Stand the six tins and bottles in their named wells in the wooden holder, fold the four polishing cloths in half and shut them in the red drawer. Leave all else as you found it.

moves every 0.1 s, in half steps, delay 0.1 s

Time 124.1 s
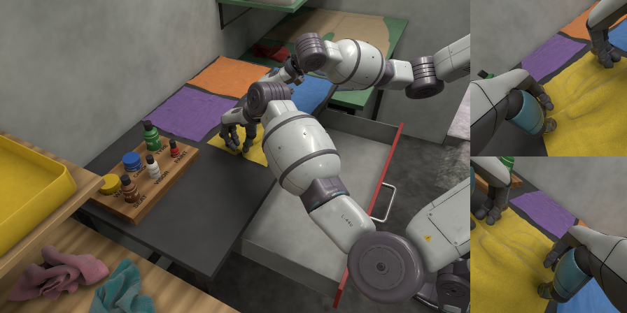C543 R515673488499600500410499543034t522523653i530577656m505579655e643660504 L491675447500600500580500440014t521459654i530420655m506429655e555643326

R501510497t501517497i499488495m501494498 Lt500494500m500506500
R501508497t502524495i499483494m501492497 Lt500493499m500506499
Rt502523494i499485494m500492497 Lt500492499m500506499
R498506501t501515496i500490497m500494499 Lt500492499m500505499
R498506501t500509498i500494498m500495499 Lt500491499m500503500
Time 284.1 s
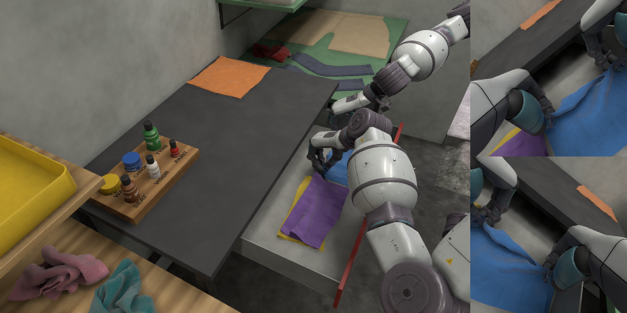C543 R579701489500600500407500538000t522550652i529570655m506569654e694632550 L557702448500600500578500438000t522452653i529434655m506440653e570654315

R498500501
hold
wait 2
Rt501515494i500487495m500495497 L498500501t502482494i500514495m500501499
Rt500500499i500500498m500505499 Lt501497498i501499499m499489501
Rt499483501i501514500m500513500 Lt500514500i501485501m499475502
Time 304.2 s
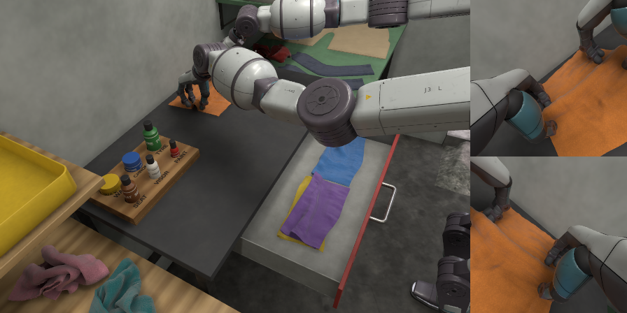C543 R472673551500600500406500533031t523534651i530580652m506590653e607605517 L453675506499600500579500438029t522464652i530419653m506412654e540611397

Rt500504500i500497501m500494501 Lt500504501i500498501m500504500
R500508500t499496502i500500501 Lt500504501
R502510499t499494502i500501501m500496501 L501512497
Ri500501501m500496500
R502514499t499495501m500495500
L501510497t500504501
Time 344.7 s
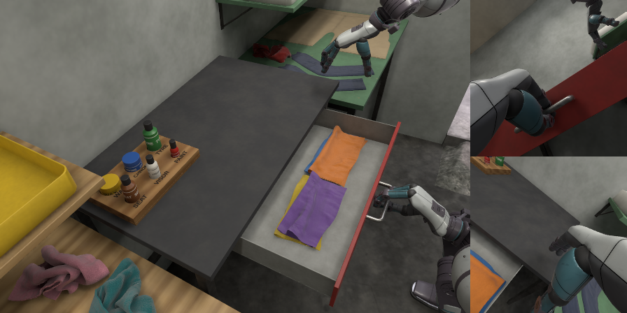C543 R582653515500600500407500537119t521487652i530630654m505631655e707599563 L589699407424547545540588476000t520451651i529439653m506440651e594650283

L486496507501500502500
hold
L488496507
L498500501
hold
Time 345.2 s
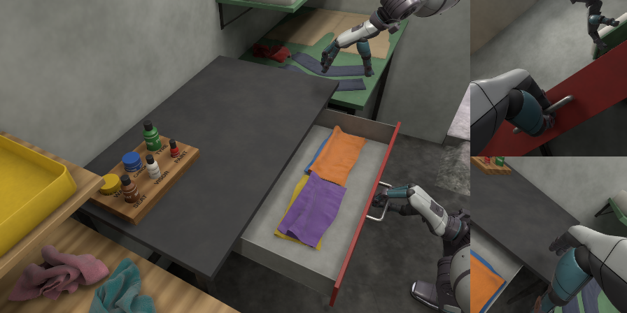C543 R582653515500600500407500537119t521487652i530630654m505631655e707599563 L589699407423546545539589477000t520452652i530441653m506441651e593650283

hold
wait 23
L495500504
L491500505
L488498507
L484498508
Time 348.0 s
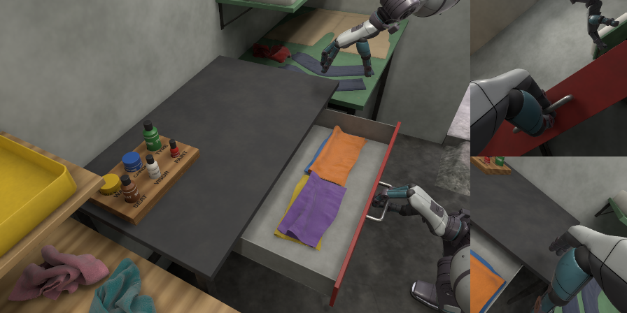C543 R582653515500600500407500537119t521487652i530630654m505631655e707599563 L589699407423546545539589477000t520452652i530441653m506441651e594650283

L479500512501498502500
L473500514
L470500517
L470500517500500500500
L466500519
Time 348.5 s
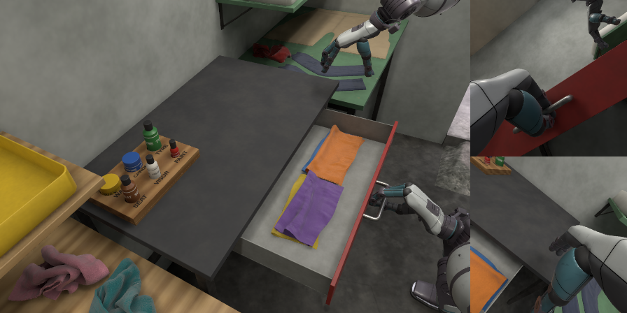C543 R582653515500600500407500537119t521487652i530630654m505631655e707599563 L586699409423545545539589477000t519452652i530442652m506441651e593650284

L463500520501500502500
L459500523
L458500524501498502500e481502518
L454498525501498502500
L451498528
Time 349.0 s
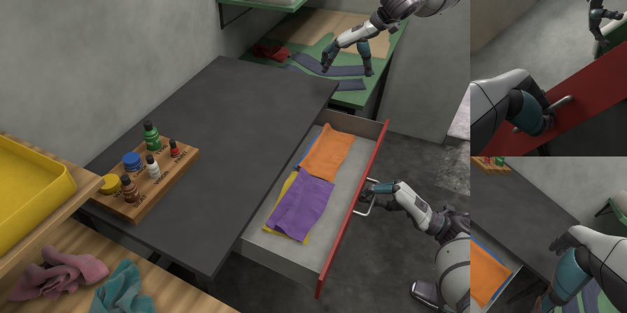C543 R582653515500600500407500537119t521487652i530630654m505631655e707599563 L580699413422544546538590478000t519452652i530442652m506441651e591651286

L451500528501500502500
L451500528
L451498528501500504500
L449498529
L449498529503498503500e480504522
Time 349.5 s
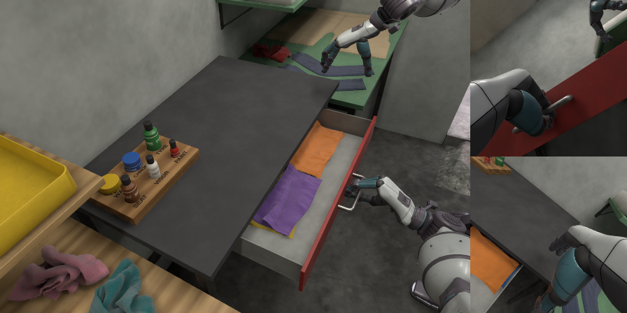C543 R582653515500600500407500537119t521487652i530630654m505631655e707599563 L571699418422542546536591478000t519452652i530443652m506441651e587651290

L449498529t505476491e478502523
L449498529
L449498529501500502500
L448498527501500504500
L448498527
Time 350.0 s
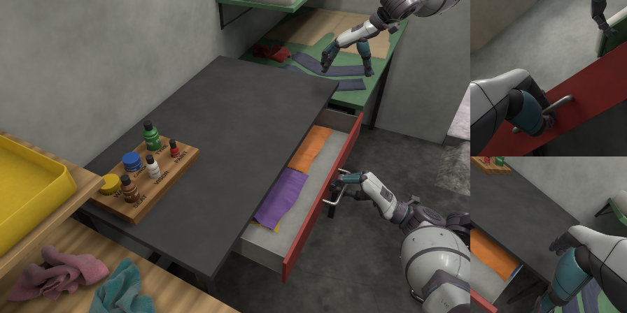C543 R582653515500600500407500537119t521487652i530630654m505631655e707599563 L561699424421540547535592480000t519452652i529443652m506441651e584652294

L449498529501498504500
L449498529
L450498527503498503500e481504524
L452498526e479502525
L454498525
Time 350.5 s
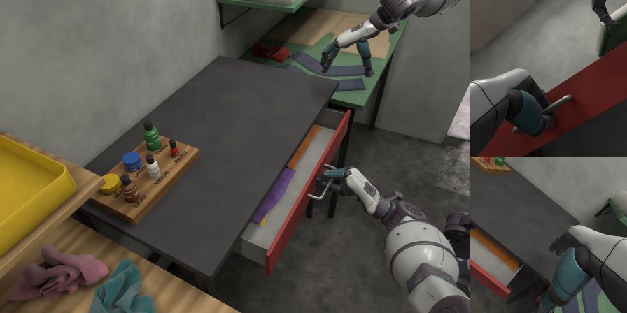C543 R582653515500600500407500537119t521487652i530630654m505631655e707600563 L550699430420537547532593481000t518452652i529444652m506441651e580653299

L456498524501500504500
L461498521
L463498520
L466496519501498502500
L469496515
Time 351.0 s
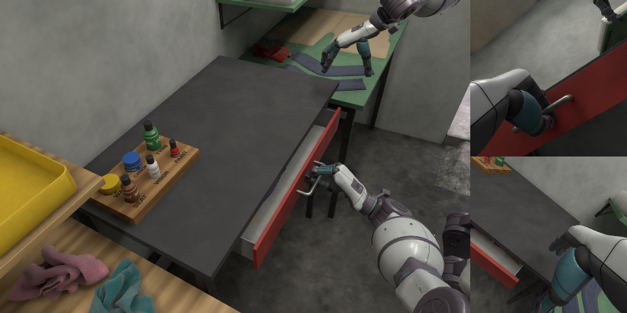C543 R582653515500600500407500537119t521487652i530630654m505631655e707599563 L543699434420536548531593481000t518452652i529444652m506441651e578653302

L475498513
L478498510503498501500
L480498509
L482498509
hold
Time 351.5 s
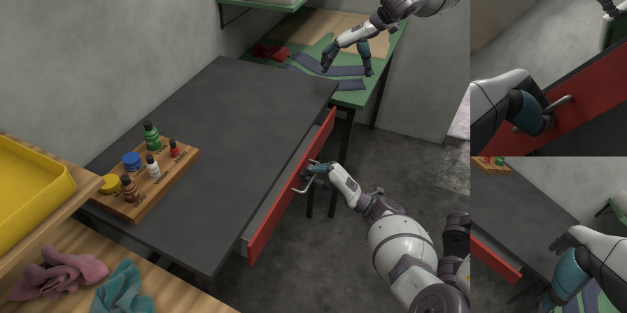C543 R582653515500600500407500537119t521487652i530630654m505631655e707599563 L541699436420536548531593482000t518453652i529444651m506441651e577654303

L485498505
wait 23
L483498506
L482498509
L478498510
L478498510
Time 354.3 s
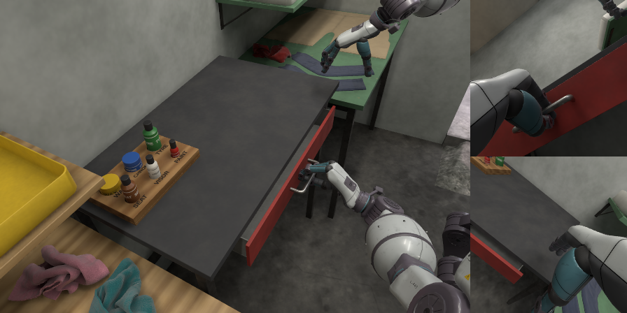C543 R582653515500600500407500537119t521487652i530630654m505631655e707599563 L540699436420536548531593482000t518452652i529444651m506441651e577654304

L476498511
L476496511
L474496511
L474496511
L474496511
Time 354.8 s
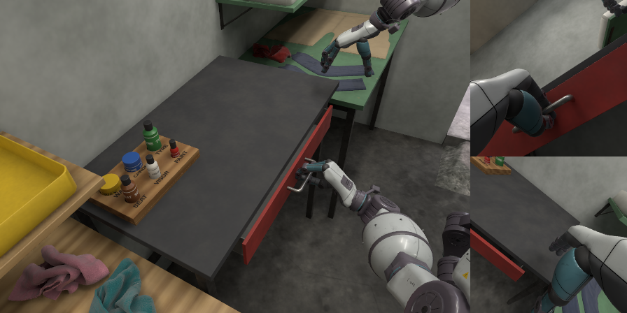C543 R582653515500600500407500537119t521487652i530630654m505631655e707599563 L537699438420536548531593482000t518453652i529444651m506441651e576654305

L476496511
L478498510e488498513
L480498509
L480496509
L480496509
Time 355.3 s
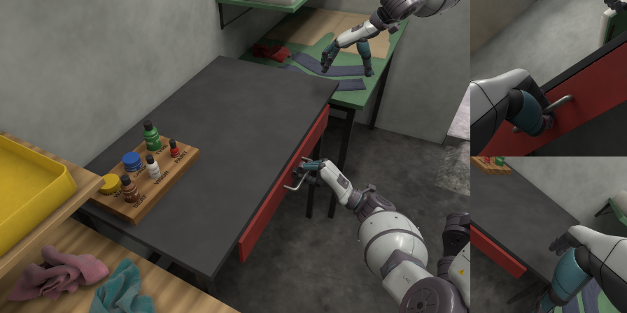C543 R582653515500600500407500537119t521487652i530630654m505631655e707600563 L535699439420536548531593482000t518452652i529444651m506441651e575654306

L479498507
L479498507
L479496507
L480496509
L480496509
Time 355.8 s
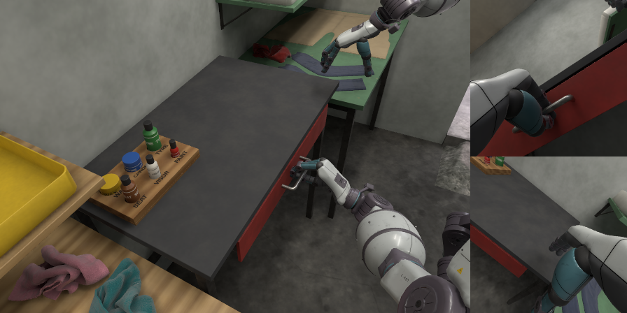C543 R582653515500600500407500537119t521487652i530630654m505631655e707600563 L534699440420536548531593482000t518453652i529444651m506441651e575654307

L479496507
L479498507
L477498508
L476498511501498502500
L474498511
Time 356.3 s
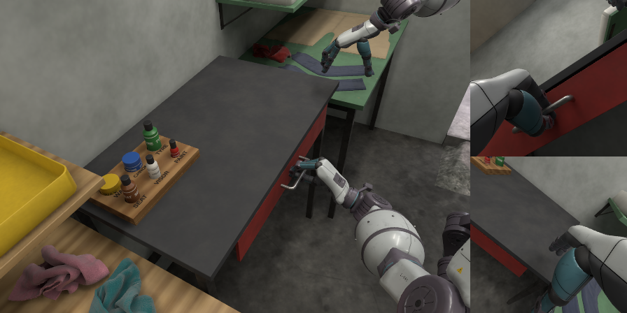C543 R582653515500600500407500537119t521487652i530630654m505631655e707600563 L533699440420536548531593482000t518453652i529445651m506441650e574654307

L498502501500500500500
L497500499
L494500502m501502500
Li499512495
hold
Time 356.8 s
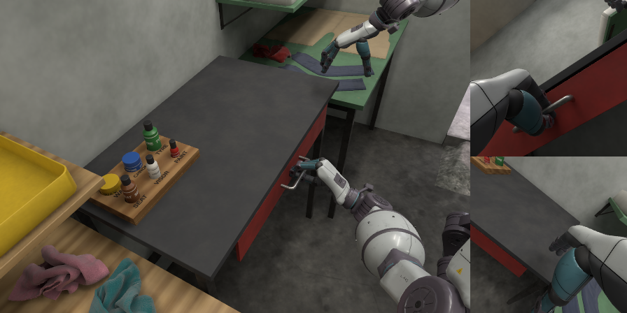C543 R582654515500600500407500537119t521487652i530630654m505631655e707600563 L534699440420536548531593482000t518451652i529442652m506440651e575654306

Lt506476491
hold
hold
Lm500503498
Lt507474490
hold
Lm500503499
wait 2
Li501512494
hold
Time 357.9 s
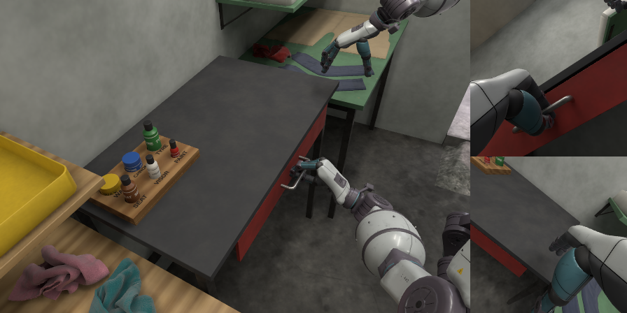C543 R582653515500600500407500537119t521487652i530630654m505631655e707600563 L534699440420536548531593482000t518452652i528443653m506441652e575654306

Lt505475490
Li496510495
Li495509496
Lt504476490
hold
